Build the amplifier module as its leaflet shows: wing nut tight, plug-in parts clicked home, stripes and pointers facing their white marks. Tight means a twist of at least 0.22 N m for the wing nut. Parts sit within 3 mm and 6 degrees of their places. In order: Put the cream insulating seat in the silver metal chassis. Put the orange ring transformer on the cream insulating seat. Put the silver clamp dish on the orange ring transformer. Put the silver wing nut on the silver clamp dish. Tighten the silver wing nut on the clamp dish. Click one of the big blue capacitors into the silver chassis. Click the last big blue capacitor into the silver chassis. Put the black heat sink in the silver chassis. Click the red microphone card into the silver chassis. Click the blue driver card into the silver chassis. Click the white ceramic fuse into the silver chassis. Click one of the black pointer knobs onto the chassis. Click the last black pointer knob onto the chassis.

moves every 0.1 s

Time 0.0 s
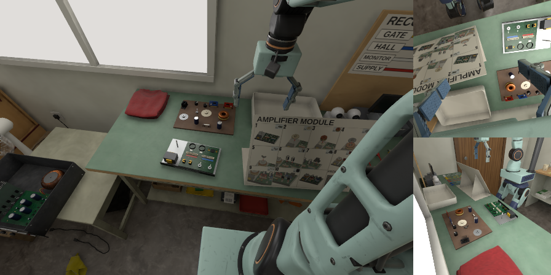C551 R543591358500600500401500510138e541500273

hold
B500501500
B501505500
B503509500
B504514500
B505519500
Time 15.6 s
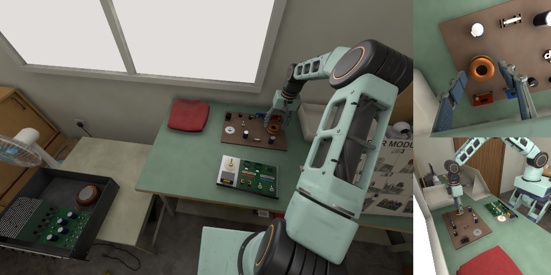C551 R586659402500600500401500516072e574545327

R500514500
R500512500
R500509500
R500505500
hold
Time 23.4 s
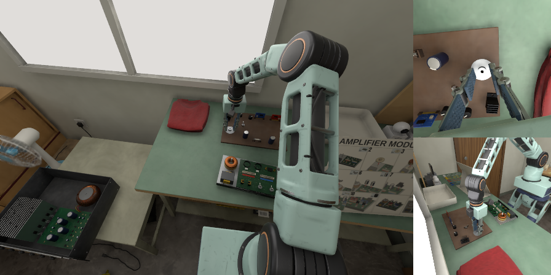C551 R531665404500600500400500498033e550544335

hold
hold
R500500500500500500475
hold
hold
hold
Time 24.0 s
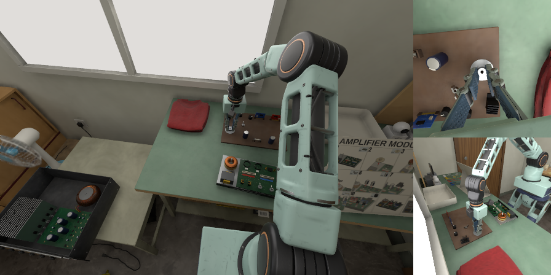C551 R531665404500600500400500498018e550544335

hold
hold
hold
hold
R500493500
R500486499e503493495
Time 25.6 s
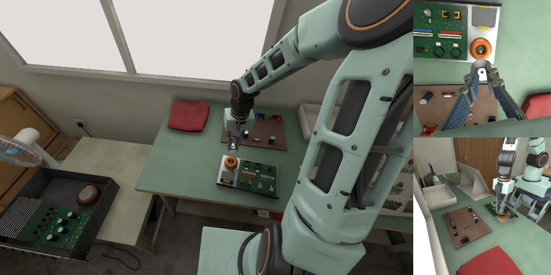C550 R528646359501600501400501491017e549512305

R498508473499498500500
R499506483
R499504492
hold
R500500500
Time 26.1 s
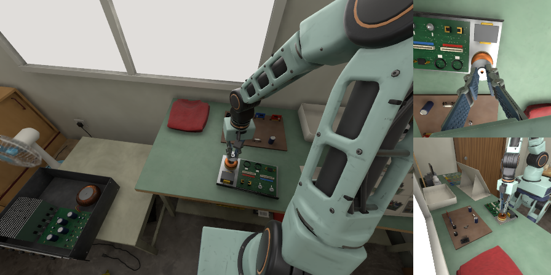C551 R528648353501600500401500490017e549511302

hold
hold
R500502500
R500504500
R500506500
R500506499
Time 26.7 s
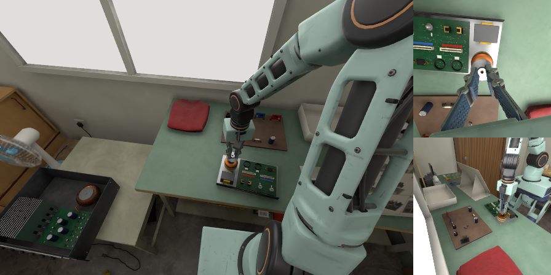C551 R528650353501600500401500490017e549511303

R500505499
R500505500
R500505500
R500505501
R500505500
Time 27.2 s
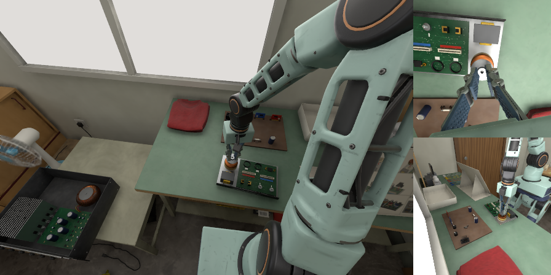C551 R528653353501600500401501489017e549513305

R500505500
R500505500
R500505500
R500505500
R500505500
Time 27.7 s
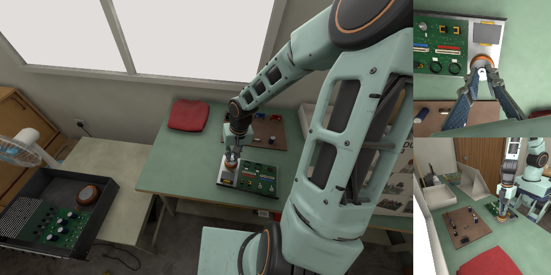C551 R528656353501600500401501489017e549514307

R500505500
R500505500500500500510
hold
hold
R500500500
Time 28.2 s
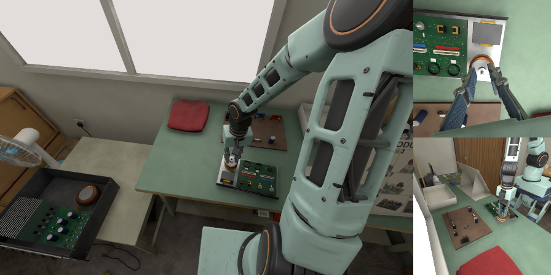C551 R528658353501600500401501489027e548515309

hold
hold
R500494500
R500487500
R501480503
R503477510
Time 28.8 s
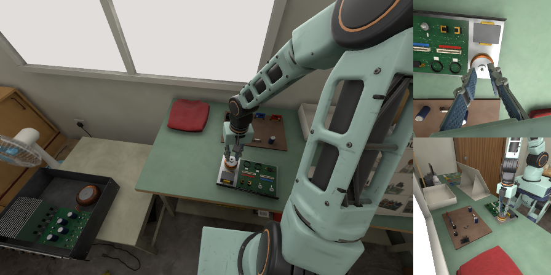C551 R528652353501600500401501489027e549512305

R509482525500501500500
R514489540500502500500
R518496552500503501500
R521501557500504500500
R523506560500504500500e514531534
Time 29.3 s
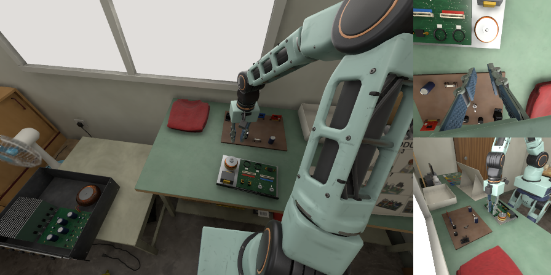C550 R536647375500600500400500494027e554519313

R522510560501504500500e513535535
R521512558501504499500e509536533
R519513553501504499500
R515513544501504500500
R513512535502503500500
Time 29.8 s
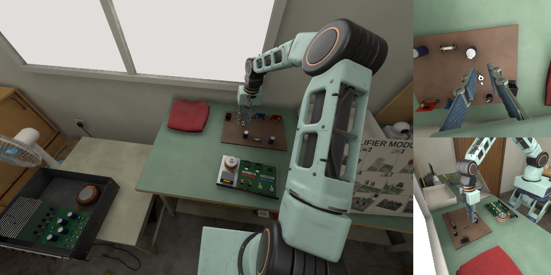C551 R547653404500600498400500501027e558539330

R509510525502502499500
R505508515
R502504507
R501501502
R500500500501501500500
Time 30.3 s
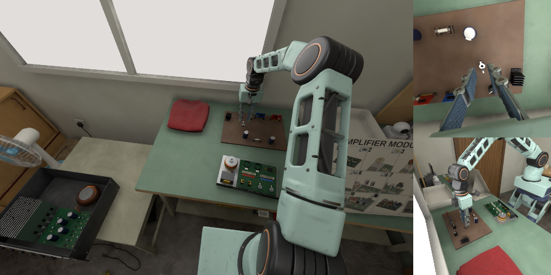C551 R549656412500600500400500503027e558546335

hold
hold
R500506500
R500512501
R500516501
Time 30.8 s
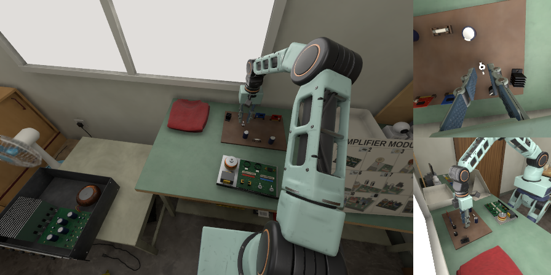C551 R549659412500600500400500504027e558547335

R500516500
R500515500
R499513500
R500506500
hold
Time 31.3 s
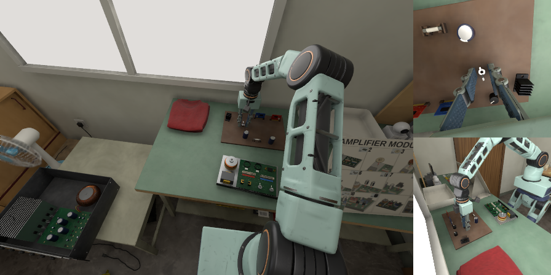C551 R549666412500600500400500504027e558551337

R500500500
R500500500500500500473
hold
R500500500
hold
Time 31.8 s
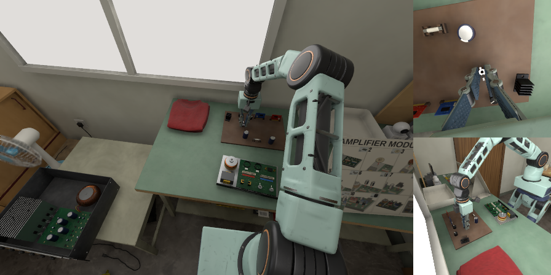C551 R549666412500600500400500504013e558551337

hold
hold
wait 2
R500497500
R500493500
R500486499500498500500
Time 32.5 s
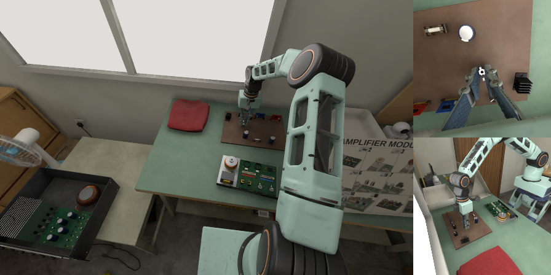C551 R549664412500600500400500504012e558550337

R499481498500495500500
R498477494500490500500
R496474488499483500500
R492473479499474500500
R488476471500467500500e510473478
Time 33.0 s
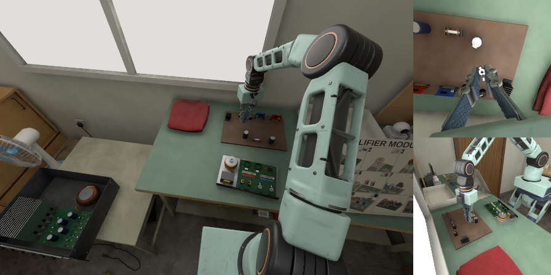C551 R547651405500600500404501472012e559540331

R487480463500460500500
R486484458499455500500
R484490457499453500500
R483495456499453500500
R484498456499454500500
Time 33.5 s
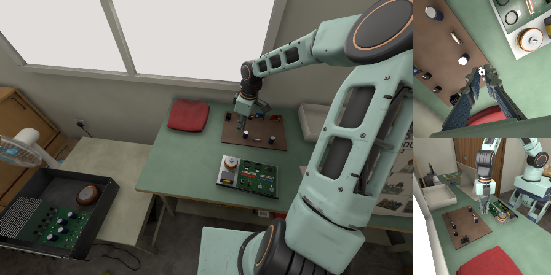C550 R538645382501600501458501409012e565525316

R484500456499454500500e512489480
R484502457499453500500
R485504460499453500500
R487506465499456501500
R489506469499460501500
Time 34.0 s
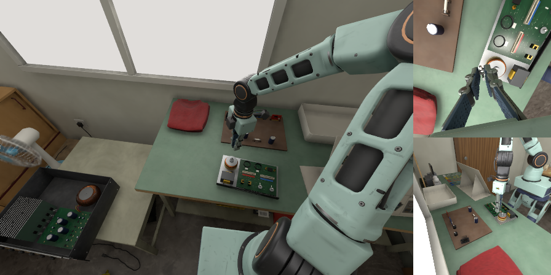C551 R531646361500600501542500409012e570520307

R491506476499468500500
R493506481499474500500
R495505486499482500500
R497503491499490500500
R499502496500496500500
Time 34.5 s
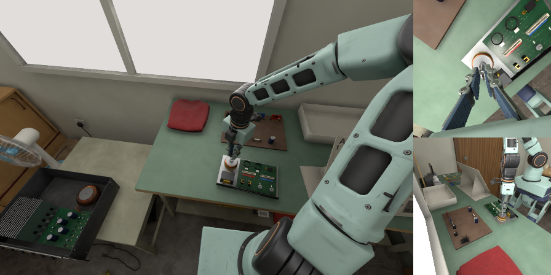C551 R528649353501600499572499430012e572520306

hold
R500500500
hold
hold
R500502500
R501505501
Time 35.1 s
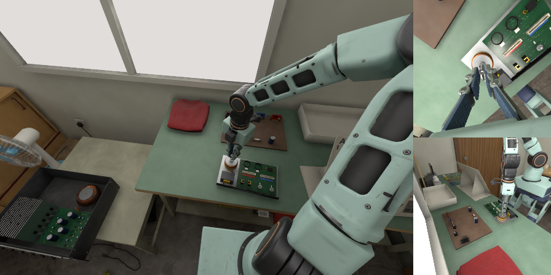C551 R528650353501600500572499430012e572520306

R501506501
R501506500
R500505499
R500505500
R500505500
